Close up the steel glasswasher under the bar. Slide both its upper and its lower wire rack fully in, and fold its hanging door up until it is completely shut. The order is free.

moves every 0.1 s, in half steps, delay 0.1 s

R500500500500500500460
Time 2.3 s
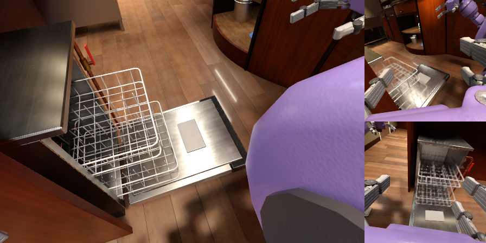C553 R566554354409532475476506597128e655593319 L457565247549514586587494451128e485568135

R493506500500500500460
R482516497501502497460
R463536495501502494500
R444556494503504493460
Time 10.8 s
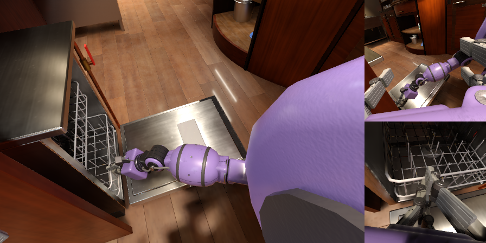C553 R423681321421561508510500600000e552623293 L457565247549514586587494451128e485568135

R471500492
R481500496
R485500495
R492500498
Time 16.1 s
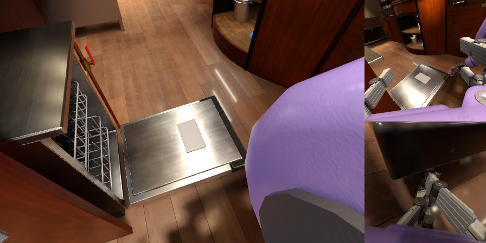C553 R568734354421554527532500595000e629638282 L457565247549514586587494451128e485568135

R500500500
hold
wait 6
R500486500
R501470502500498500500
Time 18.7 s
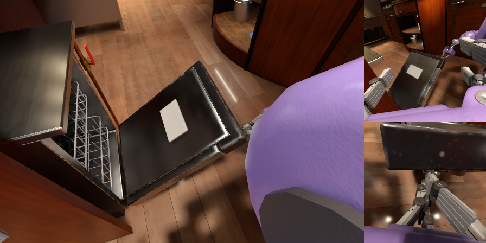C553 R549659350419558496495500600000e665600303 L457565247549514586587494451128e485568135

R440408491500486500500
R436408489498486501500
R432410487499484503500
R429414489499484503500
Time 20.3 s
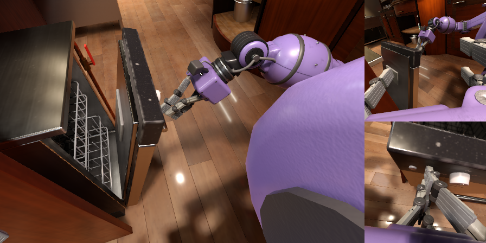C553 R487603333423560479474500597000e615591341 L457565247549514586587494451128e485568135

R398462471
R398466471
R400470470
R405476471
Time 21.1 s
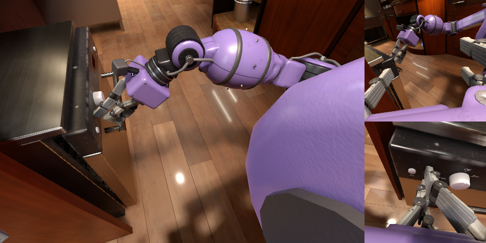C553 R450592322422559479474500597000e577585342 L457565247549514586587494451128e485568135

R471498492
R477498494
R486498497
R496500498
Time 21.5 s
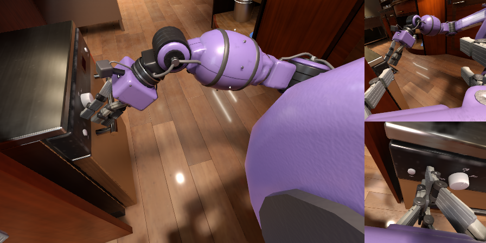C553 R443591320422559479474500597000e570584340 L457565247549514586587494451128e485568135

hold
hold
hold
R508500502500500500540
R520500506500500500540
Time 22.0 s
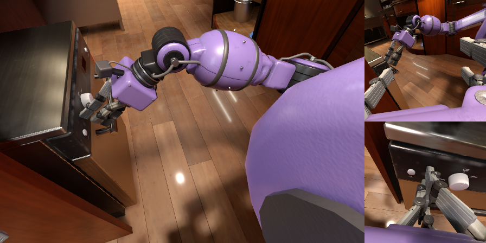C553 R443591320422559479474500597000e570584340 L457565247549514586587494451128e485568135

R543500515500500500540
R562500522500500500540
R576500525500500500540
R583500525500498500540
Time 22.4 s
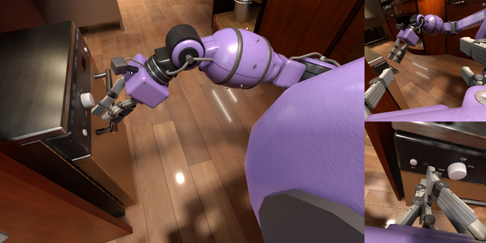C553 R452591322422559480475500597000e579586342 L457565247549514586587494451128e485568135

R580502525499498498540
R569500522499500498540
R549500516500500500540
R530500509500498500540
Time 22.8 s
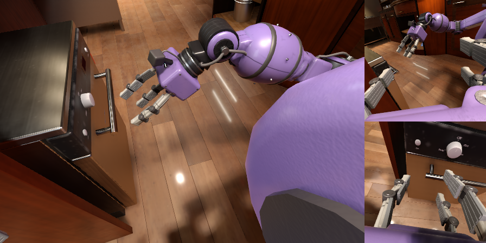C553 R469591327422559479475500597073e595587344 L457565247549514586587494451128e485568135

R512502504499498498535
R503500501
R500500500500500500500
hold
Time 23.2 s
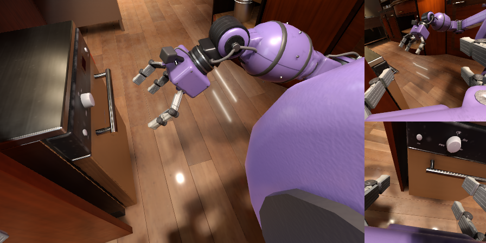C553 R473591329422559479474500597128e599587344 L457565247549514586587494451128e485568135

hold
R500500500
hold
hold
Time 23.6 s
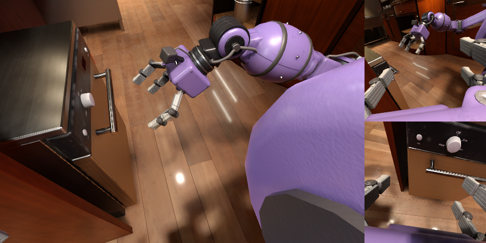C553 R473591329422559479474500597128e599587344 L457565247549514586587494451128e485568135

hold
hold
hold
hold
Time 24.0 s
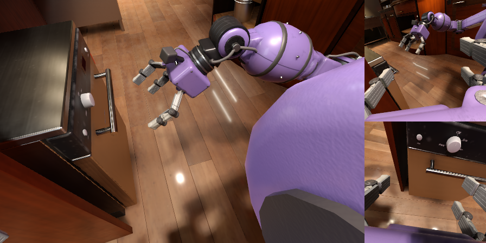C553 R473591329422559479474500597128e599587344 L457565247549514586587494451128e485568135

done
